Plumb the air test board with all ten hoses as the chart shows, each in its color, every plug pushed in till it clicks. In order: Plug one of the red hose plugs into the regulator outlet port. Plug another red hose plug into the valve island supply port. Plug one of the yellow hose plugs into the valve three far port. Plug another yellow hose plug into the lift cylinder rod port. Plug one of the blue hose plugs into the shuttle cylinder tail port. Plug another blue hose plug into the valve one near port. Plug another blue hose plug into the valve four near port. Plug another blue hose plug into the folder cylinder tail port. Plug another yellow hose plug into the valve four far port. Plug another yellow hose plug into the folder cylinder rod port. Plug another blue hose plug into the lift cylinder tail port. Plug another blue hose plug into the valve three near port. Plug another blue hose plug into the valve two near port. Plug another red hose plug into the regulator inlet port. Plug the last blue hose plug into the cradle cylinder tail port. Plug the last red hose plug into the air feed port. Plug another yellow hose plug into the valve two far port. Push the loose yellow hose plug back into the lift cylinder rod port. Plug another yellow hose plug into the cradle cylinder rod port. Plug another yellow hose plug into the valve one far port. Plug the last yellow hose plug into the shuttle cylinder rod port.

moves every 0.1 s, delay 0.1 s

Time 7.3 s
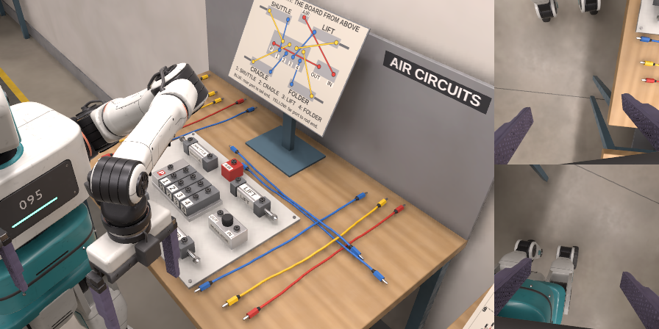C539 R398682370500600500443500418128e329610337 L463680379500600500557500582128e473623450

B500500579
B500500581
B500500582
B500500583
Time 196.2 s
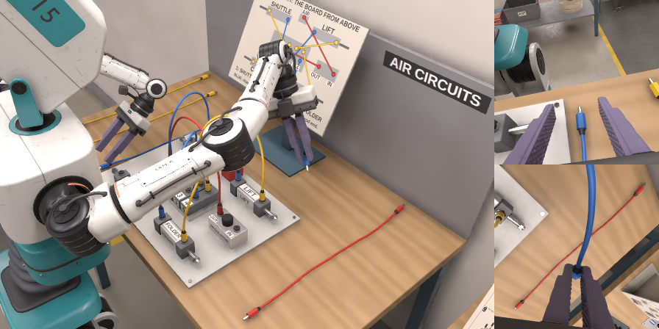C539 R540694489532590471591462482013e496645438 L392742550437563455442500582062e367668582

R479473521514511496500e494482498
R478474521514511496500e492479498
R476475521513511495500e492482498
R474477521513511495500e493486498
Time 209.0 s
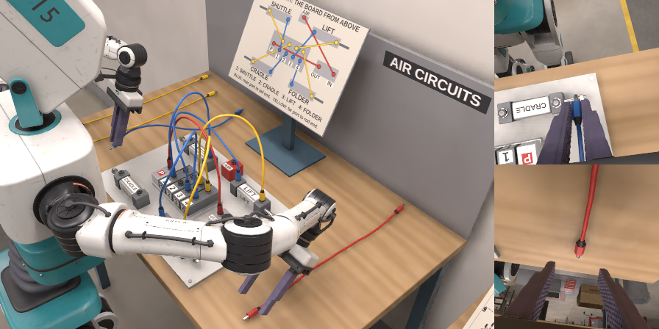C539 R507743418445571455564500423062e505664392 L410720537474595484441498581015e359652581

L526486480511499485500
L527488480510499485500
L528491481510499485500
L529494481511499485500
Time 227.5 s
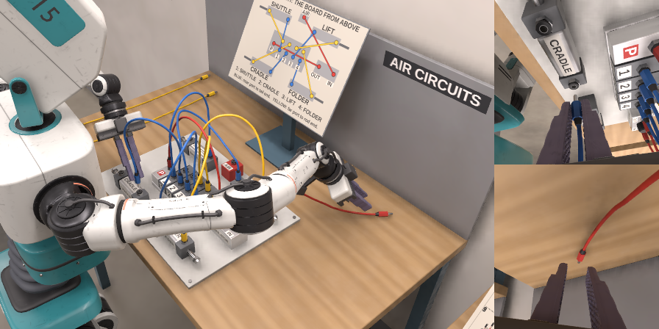C539 R586733491563574522483485597028e506662413 L429729508531577445587500549015e343662581

R534504514494491484500
R533507512495491485500
R523516508497494490500
R512524504498498495500
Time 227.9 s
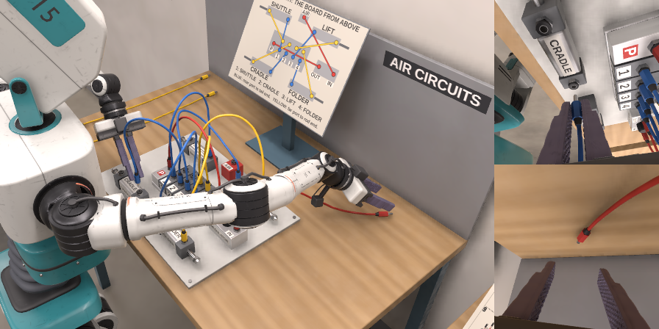C539 R600736497575561526469498595062e504669423 L429729508531578445587500549015e343662581

R505517501500499497500
R501506500
L500500500
hold
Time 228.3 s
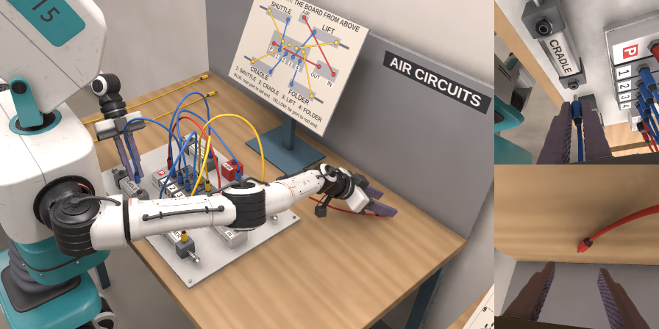C539 R601742498577558527467500594062e503675427 L429728508531578445587500548015e343662581

R501501500500501500470 L500501500
R501508503500501498500 L500506500
R500516506501500497500 L501511500501500501500
R500519506501500497500 L501511500
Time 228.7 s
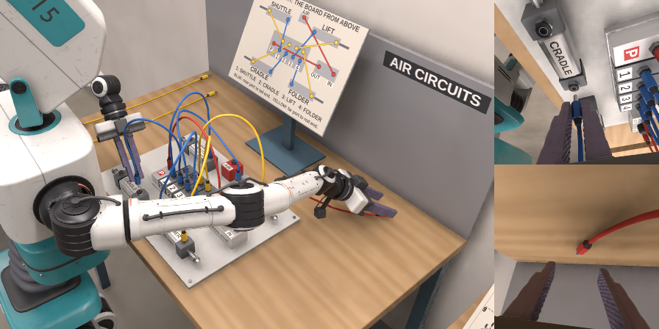C539 R602744498578557526468501595054e503677429 L429730508531578445587500549015e343663581

R501516503 L500507500
R500514501 L500507500
R500512500 L500508500
R500507500 L501507501
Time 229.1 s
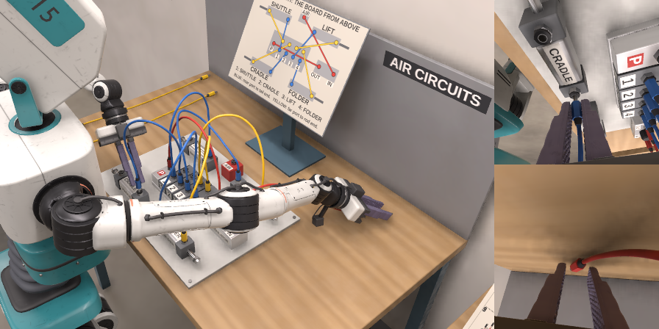C539 R602751500579555526468500595032e500683433 L429734508530578445588500548015e345664581

R500503500
L501503501
hold
R501501500500500500468
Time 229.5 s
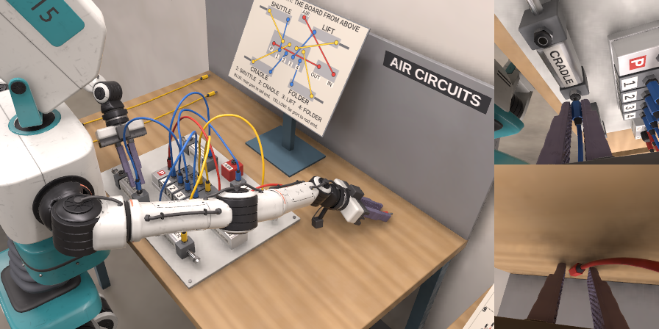C539 R602752500579555527468500595032e500684434 L429734508530578445588501548015e345664581

hold
hold
hold
hold
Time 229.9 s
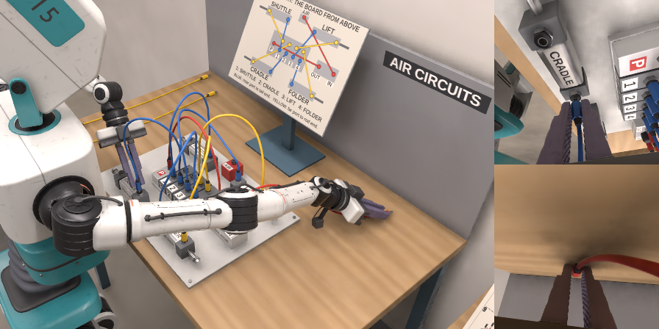C539 R602752500579555527468500595015e500684433 L429735508530578445588501548015e345664581

hold
hold
hold
hold
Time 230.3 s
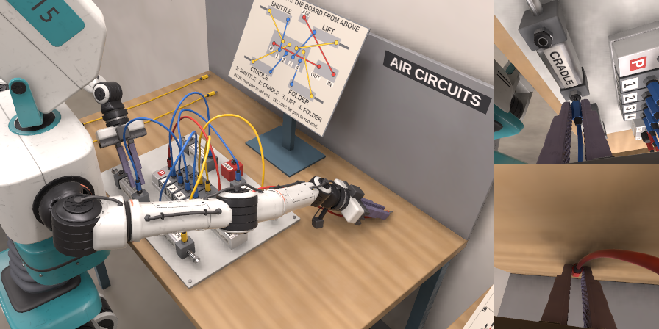C539 R602752500579555527468500595015e500684434 L429735508530578445588501548015e345664581

L501502501
L501507501501500500500
L501512501502500500500
L502515501503500501500
L502517501
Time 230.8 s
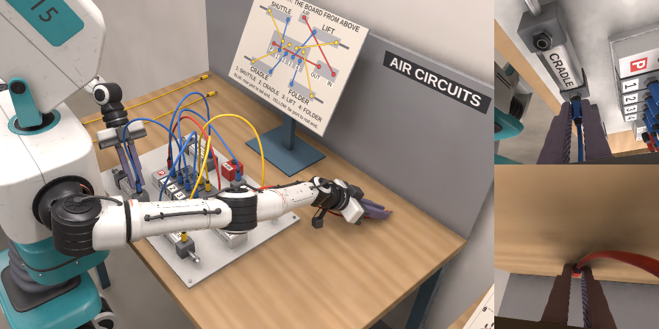C539 R602752500579555527468500595015e499684434 L429736508530578445588500548015e345665581

L501514501503500502500
L501512502
L501509502502499502500
L501506503501499501500
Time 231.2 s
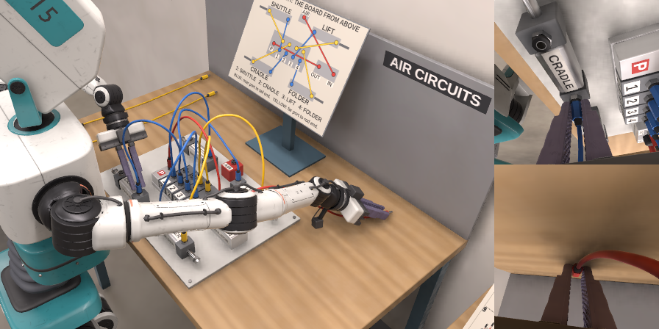C539 R602752499579555527468500595015e499685434 L429737507530579446588500548015e347665582

L501503503500499500500
L501500503500500500500
L501499503500500500500
hold
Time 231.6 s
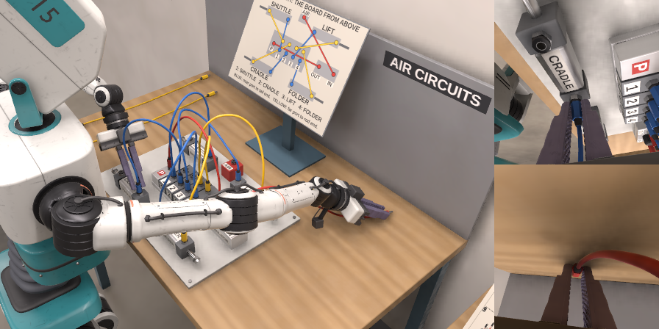C539 R602752500579555527468500595015e500684433 L429737508530578445588500548015e346665581

hold
R495487500500501502500 L501500503501499500510
R489474500499501505500e511470486 L501500503501499500509
R476470500499503510500e510461482
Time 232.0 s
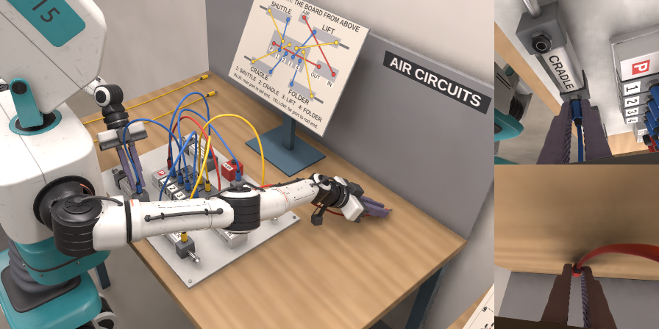C539 R600748500579556526469500595015e501682432 L429737508530578445588501548016e346665581

R463474500498504515500
R457475500498505518500
R455476500498505519500 L499497501
R455477501497505519500 L495487507
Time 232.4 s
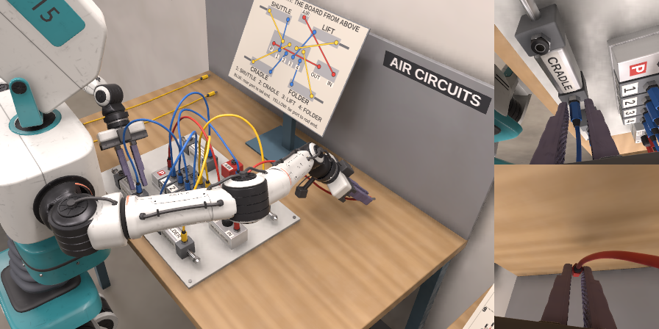C539 R585737499566572520475495597015e504667425 L429737508530578445587500549024e346665581

R455477502497505519500 L491477515500500501504
R454476504498506519500 L486475523501497505500
R453475506498507519500e494480509 L482480528502493509500
R453474508498507518500 L479490529502490513500
